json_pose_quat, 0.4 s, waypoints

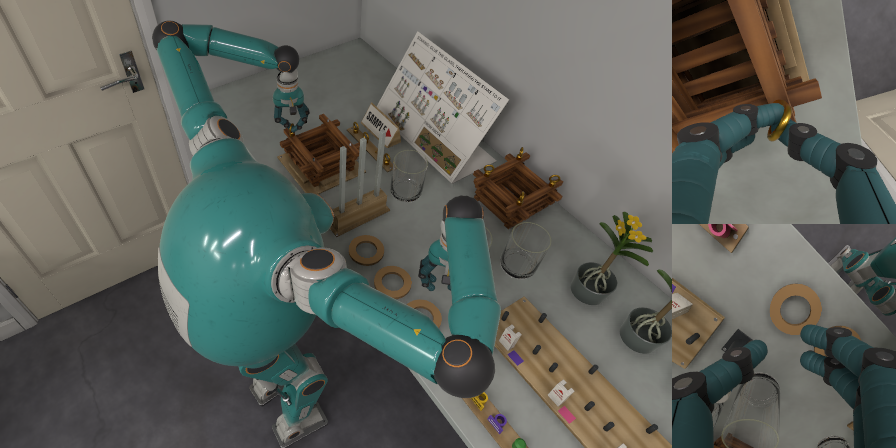R 304 -312 206, -1 -1 -100, -70 71 0, 25, tips 0 -22 146, 12 21 147, -12 20 146. L 310 398 139, -1 1 -100, -93 36 1, 1, tips 0 -1 142, 12 -7 143, -12 -31 146. Base. Camera -233 -705 1178, 34 53 -78, 85 -53 1
{"right": {"position": [0.304, -0.312, 0.206], "rotation": [0.005, 0.379, -0.925, 0.004], "gripper": 0.025, "thumb": [0.000, -0.022, 0.146], "index": [0.012, 0.021, 0.147], "middle": [-0.012, 0.020, 0.146]}, "left": {"position": [0.310, 0.398, 0.139], "rotation": [0.001, 0.566, -0.824, -0.006], "gripper": 0.001, "thumb": [0.000, -0.001, 0.142], "index": [0.012, -0.007, 0.143], "middle": [-0.012, -0.031, 0.146]}, "base": [0.000, 0.000, 0.000]}

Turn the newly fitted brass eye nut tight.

{"right": {"position": [0.305, -0.313, 0.206], "thumb": [0.000, -0.021, 0.146], "middle": [-0.012, 0.021, 0.146]}, "left": {"position": [0.313, 0.396, 0.139], "rotation": [-0.001, 0.565, -0.825, -0.004], "gripper": 0.021, "thumb": [0.000, 0.013, 0.143], "index": [0.012, -0.022, 0.146], "middle": [-0.012, -0.030, 0.146]}}
